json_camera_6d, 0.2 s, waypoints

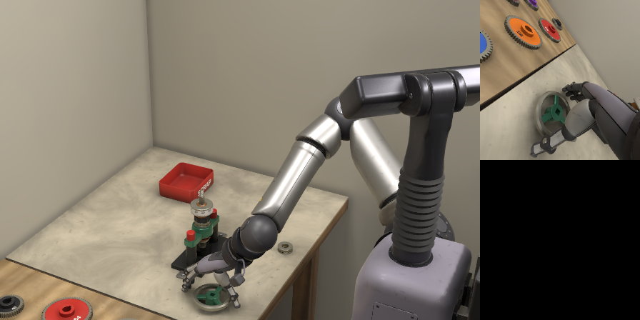R -59 275 1539, -1 88 48, -89 -23 40, 81, tips 13 -19 99, 18 97 100, 3 97 101, -11 97 98. Base. Camera 1848, 1 -88 -48
{"arm": {"position": [-0.059, 0.275, 1.539], "rotation": [-0.456, 0.422, -0.783, -0.890, -0.228, 0.396], "gripper": 0.081, "thumb": [0.013, -0.019, 0.099], "index": [0.018, 0.097, 0.100], "middle": [0.003, 0.097, 0.101], "ring": [-0.011, 0.097, 0.098]}, "base": [0.000, 0.000, 0.000]}

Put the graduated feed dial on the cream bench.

{"arm": {"position": [-0.060, 0.218, 1.518], "rotation": [-0.456, 0.422, -0.783, -0.890, -0.228, 0.396], "gripper": 0.080, "thumb": [0.013, -0.019, 0.099], "index": [0.018, 0.097, 0.100], "middle": [0.003, 0.097, 0.101], "ring": [-0.011, 0.098, 0.098]}, "base": [0.000, 0.000, 0.000]}
